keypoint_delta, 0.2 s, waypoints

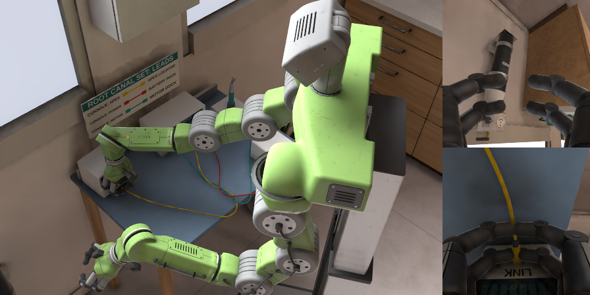R -341 1413 1138, -2 100 1, -67 0 -74, 0, tips 19 -6 129, 18 4 128, -18 9 131, -18 -10 131. L -368 1305 752, -66 74 10, -4 9 -99, 24, tips 18 20 130, 18 -20 131, -18 -20 131, -18 20 131. Base. Camera 1445, 0 73 69, 100 0 0

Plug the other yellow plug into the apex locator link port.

R500500501504501503498501497t500491501i500508500m500503497r500497498 L500500500501500495501499504i500501500m500500500r500500500 B500500500
